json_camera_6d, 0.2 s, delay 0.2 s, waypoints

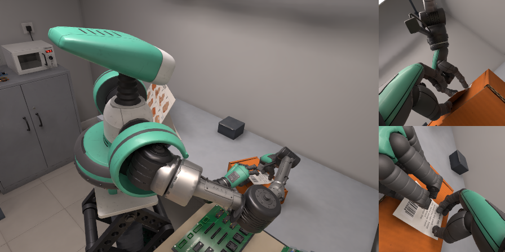R 342 212 1090, 15 78 61, -29 -55 78, 28, tips 15 25 125, 23 67 126, 6 70 125, -10 40 66, -21 39 60. L 268 212 1050, 67 12 73, -52 78 35, 29, tips 16 -21 124, 24 -65 126, 6 -65 125, -10 -41 64, -22 -39 58. Base. Camera 843, 5 -84 -54
{"right": {"position": [0.342, 0.212, 1.090], "rotation": [-0.944, 0.297, -0.145, -0.293, -0.550, 0.782], "gripper": 0.028, "thumb": [0.015, 0.025, 0.125], "index": [0.023, 0.067, 0.126], "middle": [0.006, 0.070, 0.125], "ring": [-0.010, 0.040, 0.066], "little": [-0.021, 0.039, 0.060]}, "left": {"position": [0.268, 0.212, 1.050], "rotation": [0.529, 0.614, -0.586, -0.522, 0.780, 0.346], "gripper": 0.029, "thumb": [0.016, -0.021, 0.124], "index": [0.024, -0.065, 0.126], "middle": [0.006, -0.065, 0.125], "ring": [-0.010, -0.041, 0.064], "little": [-0.022, -0.039, 0.058]}, "base": [0.000, 0.000, 0.000]}

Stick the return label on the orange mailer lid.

{"right": {"position": [0.342, 0.228, 1.096], "rotation": [-0.944, 0.294, -0.150, -0.293, -0.533, 0.794], "gripper": 0.034, "thumb": [0.017, 0.025, 0.124], "index": [0.025, 0.079, 0.127], "middle": [0.007, 0.069, 0.125], "ring": [-0.010, 0.040, 0.066], "little": [-0.021, 0.039, 0.060]}, "left": {"position": [0.268, 0.212, 1.050], "rotation": [0.528, 0.615, -0.586, -0.525, 0.779, 0.343], "gripper": 0.026, "thumb": [0.014, -0.024, 0.124], "index": [0.023, -0.065, 0.125], "middle": [0.006, -0.065, 0.125], "ring": [-0.010, -0.040, 0.066], "little": [-0.021, -0.039, 0.060]}, "base": [0.000, 0.000, 0.000]}
